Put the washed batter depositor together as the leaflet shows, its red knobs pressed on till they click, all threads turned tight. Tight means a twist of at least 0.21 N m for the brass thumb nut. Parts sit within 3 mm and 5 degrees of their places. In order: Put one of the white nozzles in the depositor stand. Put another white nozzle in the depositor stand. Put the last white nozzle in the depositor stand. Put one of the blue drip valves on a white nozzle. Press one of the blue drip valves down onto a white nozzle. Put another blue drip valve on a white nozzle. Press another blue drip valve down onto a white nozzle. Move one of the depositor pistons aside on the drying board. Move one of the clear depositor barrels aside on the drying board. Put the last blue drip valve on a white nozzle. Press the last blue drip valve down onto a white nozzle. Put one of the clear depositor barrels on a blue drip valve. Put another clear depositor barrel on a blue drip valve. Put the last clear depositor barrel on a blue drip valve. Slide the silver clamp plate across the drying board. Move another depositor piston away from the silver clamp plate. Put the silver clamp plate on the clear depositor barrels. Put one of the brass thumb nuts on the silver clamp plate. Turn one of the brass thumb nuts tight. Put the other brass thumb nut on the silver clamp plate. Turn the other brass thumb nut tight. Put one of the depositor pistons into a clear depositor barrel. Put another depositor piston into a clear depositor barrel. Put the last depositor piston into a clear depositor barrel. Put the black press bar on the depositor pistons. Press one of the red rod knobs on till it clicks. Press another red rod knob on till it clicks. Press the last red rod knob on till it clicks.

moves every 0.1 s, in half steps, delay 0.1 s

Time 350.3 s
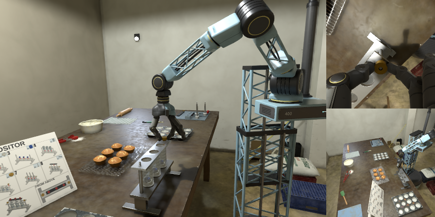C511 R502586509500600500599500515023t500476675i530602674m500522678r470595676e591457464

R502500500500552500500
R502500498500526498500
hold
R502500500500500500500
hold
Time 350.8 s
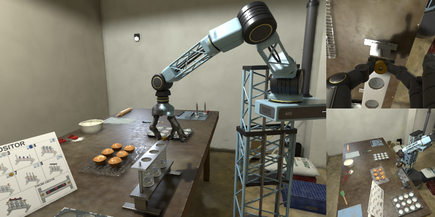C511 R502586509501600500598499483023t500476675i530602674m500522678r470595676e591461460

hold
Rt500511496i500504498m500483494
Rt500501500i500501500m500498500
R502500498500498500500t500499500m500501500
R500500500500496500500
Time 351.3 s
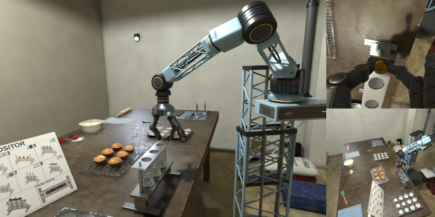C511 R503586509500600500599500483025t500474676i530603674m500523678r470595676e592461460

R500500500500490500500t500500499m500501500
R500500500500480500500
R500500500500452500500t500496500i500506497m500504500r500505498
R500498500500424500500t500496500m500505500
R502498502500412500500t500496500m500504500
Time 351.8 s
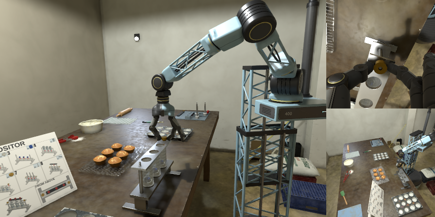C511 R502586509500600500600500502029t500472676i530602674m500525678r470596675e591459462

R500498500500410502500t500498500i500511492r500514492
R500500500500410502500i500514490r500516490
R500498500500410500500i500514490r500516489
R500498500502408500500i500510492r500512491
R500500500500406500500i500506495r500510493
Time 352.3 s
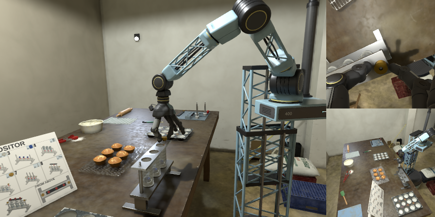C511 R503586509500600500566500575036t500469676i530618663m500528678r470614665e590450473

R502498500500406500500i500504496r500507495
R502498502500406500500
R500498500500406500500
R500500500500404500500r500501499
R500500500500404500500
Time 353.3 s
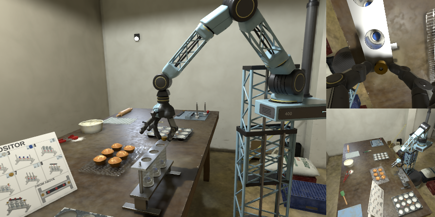C511 R503586509500600500412500547036t500469676i530624657m500528678r470623658e586437497

R500498500500398500500
R502498500500398500500
R502500500500400500500
R500500500500400500500
R500500500500400500500
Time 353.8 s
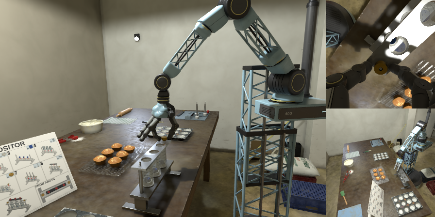C511 R503586509500600500410500456036t500469676i530624657m500528678r470623659e584433510

R500498502500400500500
R502500500500398498500
R500500500500398498500
R500500500500400500500
R500500500500400500500
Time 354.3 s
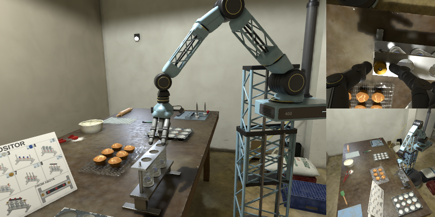C511 R503586509501600500484500401036t500469676i530624657m500528678r470623659e581433522

R502500500500398500500
R500500500500398500500
R500500500500408500500
R500500500500424500500
R502500500500446500500
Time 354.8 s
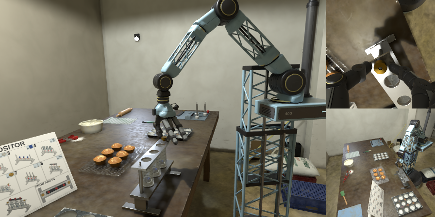C511 R503586509500600500569500428036t500469676i530624657m500528678r470623659e579433534

R500500500500474500500
hold
hold
hold
Rt500503500m500497500r500502498
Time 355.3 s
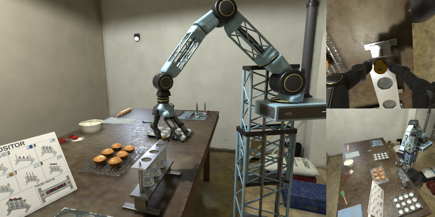C511 R503586509500600500585500447036t500469676i530624657m500528678r470623659e578434538

Rt500505500m500495500
Rm500495500
R502498500500502500500t500504500m500495500
Rt500504500m500496500
R500500500500504500500t500504499i500499501m500493498r500502498
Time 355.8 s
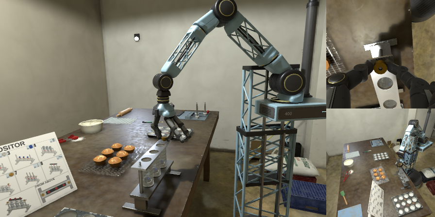C511 R503586509500600500584500446027t500473676i530624657m500524678r470622660e578434538

R500500500500510500500t500511496i500495504m500482493r500499501
R500500500500524500500t500519493i500493506m500471487r500496504
R500500500500552500500t500520492i500492506m500470486r500493506
R500498500498580500500t500521492i500492506m500469486r500492506
R500498500500594500500t500520492i500492506r500492506
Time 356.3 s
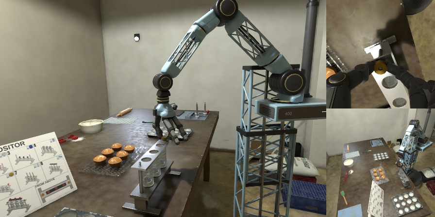C511 R503586509500600500566500425023t500475675i530617663m500521677r470616664e579433535

R502498500500600500500i500492505r500493505
R502498498500602500500i500492505r500494504
R502498500500604500500i500492505r500497502
R502498500500604500500i500492505r500498501
R502498498500602500500i500492504r500498501
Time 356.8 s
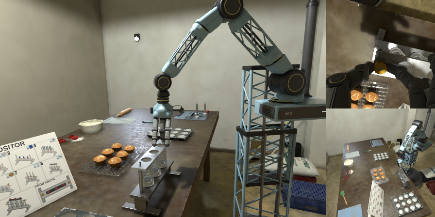C511 R503586509501600500478500403023t500476675i530605671m500521678r470607671e581433523

R502498498500602500500i500492504r500498501
R502498500500602500500i500494503r500497502
R502498498500602500500
R502498498500600500500
R502498498500600500500
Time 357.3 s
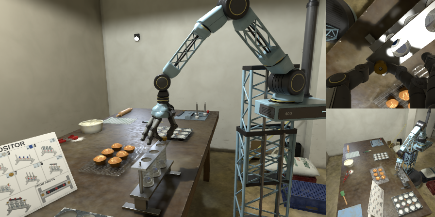C511 R502586509500600500404500471023t500476675i530595676m500521678r470603673e584434508

R502498498500600498500
R502498498500602498500
R502498498500602500500
R502498498500600500500
R502498498500600500500
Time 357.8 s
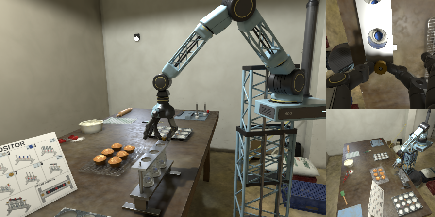C511 R503586509500600500415500553023t500476675i530595676m500522678r470603673e586437497

R500498498500600500500
R500498498500598500500
R500498498500596500500
R500498498500596500500
R500498498500596500500
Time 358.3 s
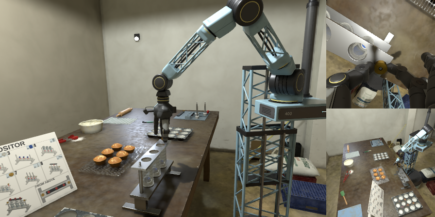C511 R503586509500600500499500600023t500476675i530595676m500522678r470603673e588443482

R500498498500596500500
R500498500500594500500
R500498498500592500500
R500498498498592500500
R500498500498592500500e505536458
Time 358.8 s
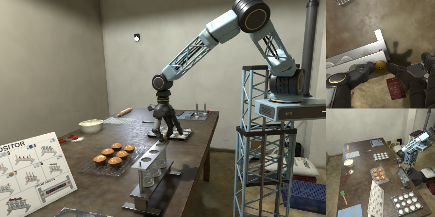C511 R503586509500600500570500571023t500476675i530595676m500522678r470603673e590450472

R500498500500592500500
R500498498500590500500
R502498500500582500500
R502498500500570500500
R500498500500548500500
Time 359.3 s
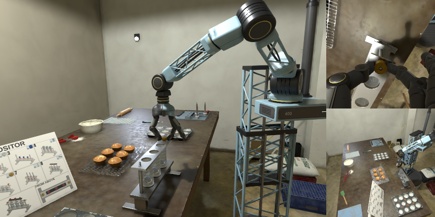C511 R502586509500600500600500498023t500476675i530595676m500522678r470603673e591459462

hold
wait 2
R502498498500500500500
Rt500514495m500477491r500501499
Rt500504499m500493498r500501500
Rt500499500m500501500r500501500
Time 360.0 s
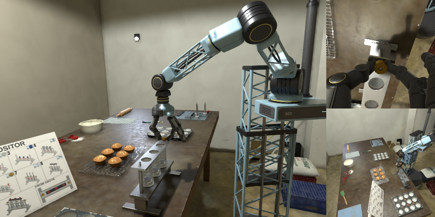C511 R502586509501600500599500483023t500476675i530595676m500522678r470603673e592461460

Rr500499500
R500498500500496500500m500501500
R500500500500490500500t500500499
R500500500500476500500t500497500m500503500r500503498
R502500500500448500500t500496500m500504500r500502499
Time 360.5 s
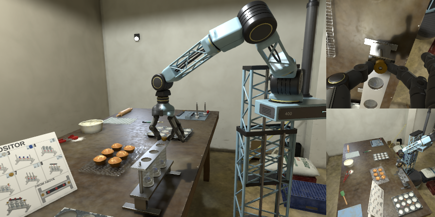C511 R502586509500600500599500487027t500473676i530595676m500524678r470598676e592460461

R502498502500424500500r500506496
R502498502500412500500t500499500r500503498
R500498500500410502500i500504498r500503498e498470530
R500500500500408500500i500516491m500501500r500514491
R500500500500408500500i500520489r500525483
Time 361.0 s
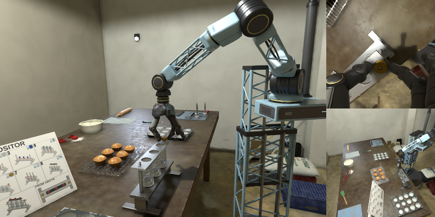C511 R503586509500600500586500551034t500470676i530595676m500528678r470595678e591453468

R500500500500406500500t500499500i500519488r500522485
R502498500500406500500i500514490r500514490
R500498500500406500500i500509493
R500500500500404500500i500506495r500505496
R500498502500404502500r500505496
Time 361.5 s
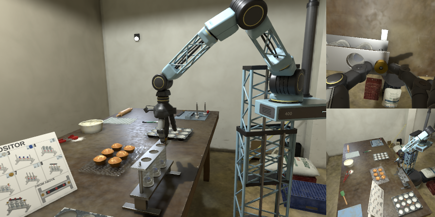C511 R503586509501600500516500599036t500469676i530622660m500528678r470615665e589445479

R502498500500402500500r500505496
R502498500500402500500i500501499r500505496
R500500500500402500500r500505495
R500500500500402500500r500504496
R500500500500402500500i500502498r500505496
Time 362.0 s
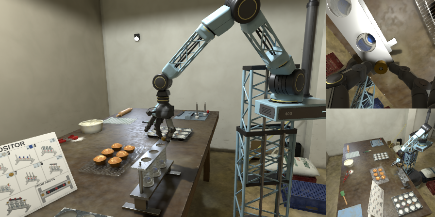C511 R503586509500600500425500566036t500469676i530623658m500528678r470621661e586438494

R500498500500402500500
R500500500500400500500r500504496
R502500500500398500500r500501499
R502498500500398500500
R500498500500398500500
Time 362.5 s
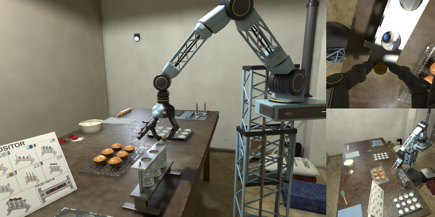C511 R503586509500600500401500488036t500469676i530623659m500528678r470625657e585435504

R500500500500398500500
R500500500500396500500
R502500500500398500500
R502500500500398500500
R500500500500398500500
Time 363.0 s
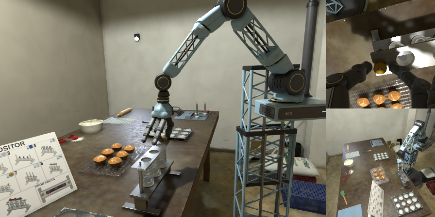C511 R503586509500600500453500412036t500469676i530623659m500528678r470625657e582433517

R500500502502398500500
R500500502500412500500
R500500498500430498500
R500500500500458500500
hold
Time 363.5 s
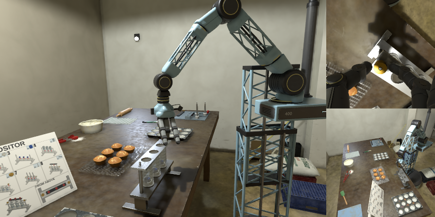C511 R503586509500600500539500408036t500469676i530623659m500528678r470625657e580433529

hold
hold
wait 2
Rt500502500i500502498m500497500
Rt500504500m500495500
Rt500504500m500495500
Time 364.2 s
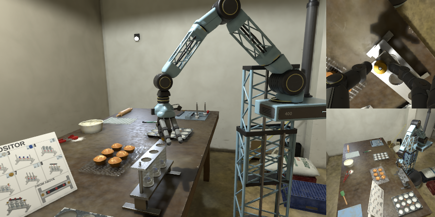C511 R503586509500600500541500409034t500470676i530623659m500527678r470625657e580433529

Rt500504500m500495500
R500498500500502498500t500504500m500496500
R500498500500504498500t500501500m500498499
R500500500500510500500t500515495i500500499m500476490r500496503
R502500500500524500500t500529487i500497503m500456475r500493506
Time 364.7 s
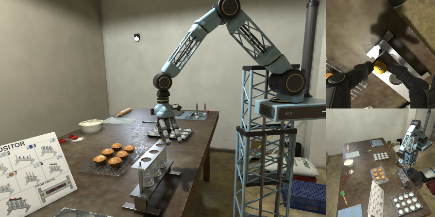C511 R503586509501600500539500408026t500474676i530622659m500523678r470625657e580433529

R502498500500552500500t500539479i500494505m500444462r500493506
R500498500500580500500i500493505r500492506
R502498500500596500500i500492506r500492506
R502498500500600500500i500492505r500492506
R502498500500600500500i500492505r500492505
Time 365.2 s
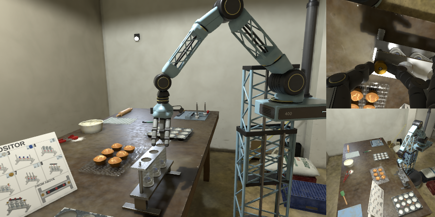C511 R503586509501600500477500403022t500476675i530612667m500521677r470613666e581433522

R502496500500602500500i500494504r500492505
R502496500502602500500i500493504m500444462r500492505
R502496500502602500500i500495503r500492504
R502496498500602500500
R502496500500602500500i500497501r500496502
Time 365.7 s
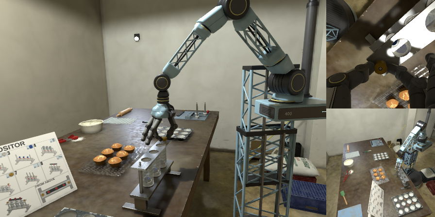C511 R503586509500600500407500462022t500476675i530602674m500521677r470600674e584434510

R502496500500600500500i500498501r500495502
R502496500500600498500
R500496500500602498500i500497501
R500496500500602500500i500498501
R502496498500602500500
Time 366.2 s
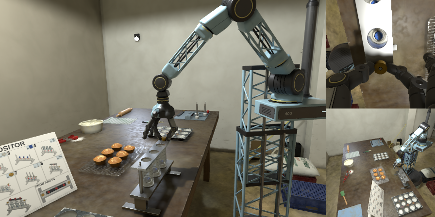C511 R502586509501600500415501553021t500476675i530598675m500521677r470595676e586437497

R502496500500600500500i500498501
R500496500500594500500
R500496500500580500500
R500496500500560500500
R500496500500532500500
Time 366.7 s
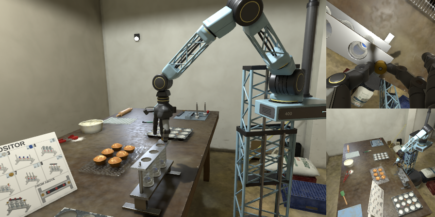C511 R502586509500600500481500598022t500476675i530596676m500521677r470594676e588442485

hold
hold
R502496500498502500500
hold
Rt500526489m500460479
Rt500506498m500489497
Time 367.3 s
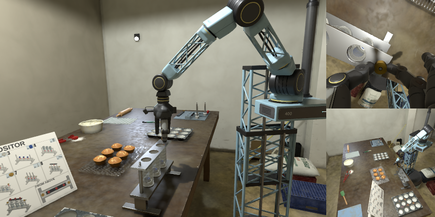C511 R502586509500600500489500599022t500476675i530596676m500521677r470594676e588443483

Rt500499500m500500501
Rm500500499
Rt500500499m500500499
Rt500500499
Rt500497500m500502500
Rt500493501i500512494m500507500r500513494
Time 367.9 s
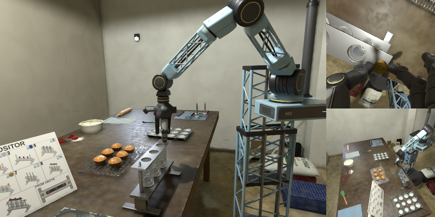C511 R503586509500600500490500599028t500473675i530596676m500524678r470594676e588443483

Rt500492501i500517490m500508500r500520489
R500500500t500495501i500520487m500505500r500522486
Rt500498500i500516488r500514490
Ri500512491r500511491
Ri500507494
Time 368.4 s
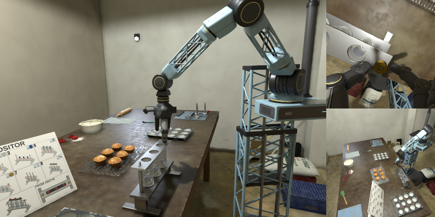C511 R502586509500600500490500600041t500467676i530621661m500531678r470620661e588443483

Rr500505496
Ri500502498
hold
R500494500
R500478500
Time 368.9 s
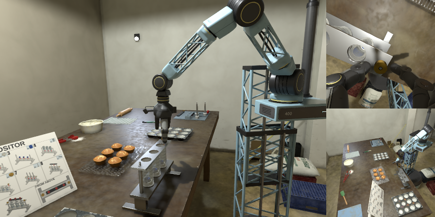C511 R503586509500600500490501600041t500467675i530624657m500531678r470625657e588443483

R497464503500498500500
R492456510500492500500
R479456520500484500500
R467464532500474500500
R459476540502468498500
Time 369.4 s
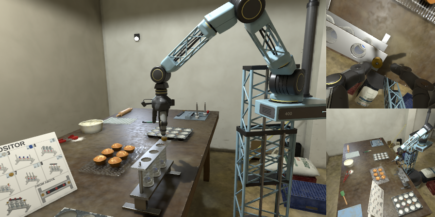C511 R498575513500600500479500598041t500467675i530624657m500531678r470625657e589439488

R456488542500466498500
R459496538500468500500
R464504535500472502500
R471508529500476502500
R479510520500482500500
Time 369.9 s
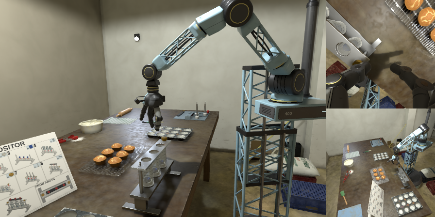C511 R489574522500600500454500589041t500467675i530624657m500531678r470625657e583441495

R487508514500490500500
R492504507
hold
hold
hold
B498500499
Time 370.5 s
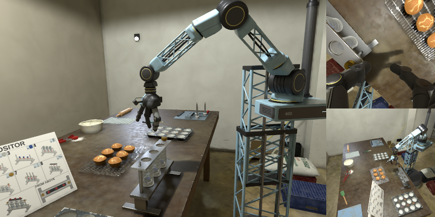C511 R486576525501600500448501586041t500467675i530624657m500531678r470625657e579443498

R500500500500498500500 B493500496
B487500492
R501498504500500500500 B481500489
R502498502 B474500485
B468501482
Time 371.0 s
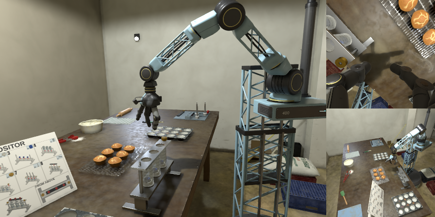C511 R485576533501600500450500586041t500467675i530624657m500531678r470625657e578443504

B462501478
R499500506 B457501476
B452501474
B448501471
B443502468
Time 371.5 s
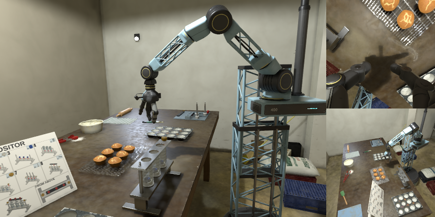C511 R482576569500600500457500590041t500467675i530624657m500531678r470625657e572443532

B438502465
B435502464
B432502463
B430503461
B428503460
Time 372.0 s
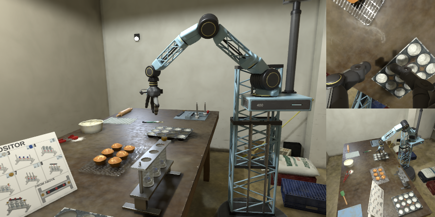C511 R483576625501600500469500595041t500467675i530624657m500531678r470625657e568443578

B426503460
B425503460
B425503459
R502500502 B426503459
B426503459
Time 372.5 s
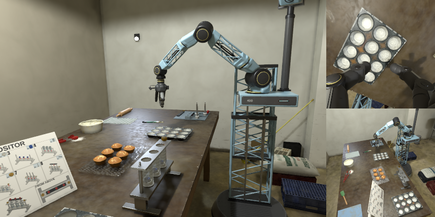C511 R495576692500600500484500599041t500467675i530624657m500531678r470625657e571443631

B427503460
B429503461
B432503462
B435503464
R500498498 B438502467
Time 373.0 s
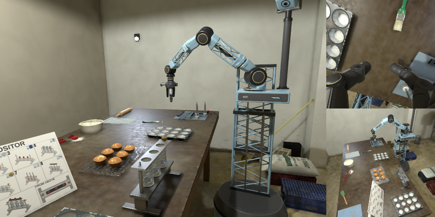C511 R515576755500600499499501600041t500467675i530624657m500531678r470625657e581443683

B441502470
B446502471
R500500498 B451502472
B456502476
B461501480
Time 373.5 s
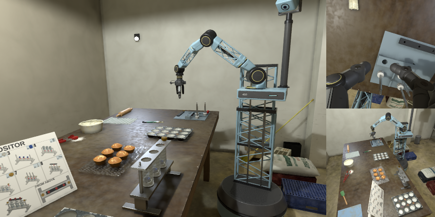C511 R538576801500600499511501599041t500467675i530624657m500531678r470625657e595443722

B467501484
R499500496 B473501486
B479501489
B485501493
B491501496
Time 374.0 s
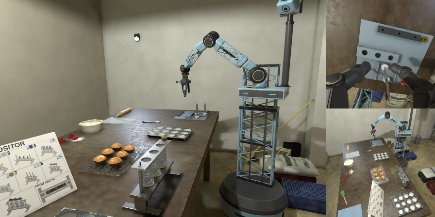C511 R553576825500600499517501598041t500467675i530624657m500531678r470625657e605443743

hold
hold
hold
hold
hold
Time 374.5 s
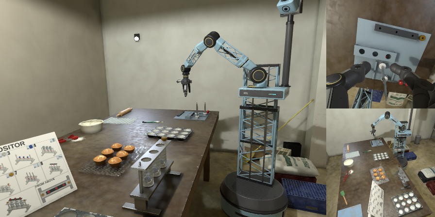C511 R554576827500600500518500598041t500467675i530624657m500531678r470625657e606443745

hold
hold
R500506510500494500500 B500500500
R499516522500486500500
R499526535500478500500
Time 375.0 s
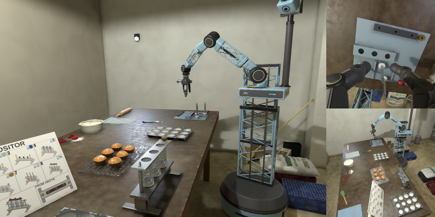C511 R555576828500600500516500599041t500467675i530624657m500531678r470625657e606444746

R497530542500472500500
R497536551500464500500
R497542561500458502500
R496548565500456502500
R496548567502456502500
